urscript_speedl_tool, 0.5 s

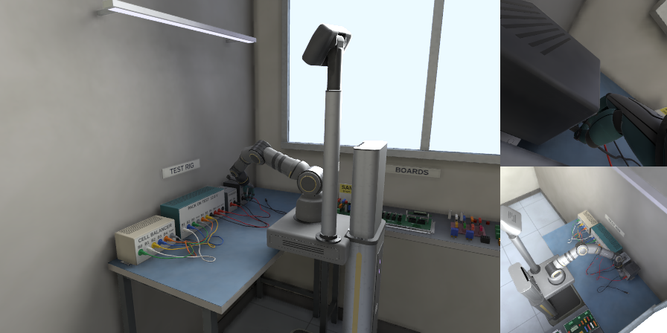R -24 577 1735, -9 100 2, 73 5 69, 1, tips 9 32 104, 21 46 106, 4 45 106. Base. Camera 625, 0 22 98, 100 2 0

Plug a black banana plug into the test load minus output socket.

speedl(in_tool([0.000, 0.012, 0.003, 0.00, 0.00, 0.00]), a=5)
rq_move(255)
set_thumb([0.000, 0.000, 0.000])
set_index([0.000, 0.000, 0.000])
set_middle([0.000, 0.000, 0.000])
set_base([0.001, 0.000, 0.002])
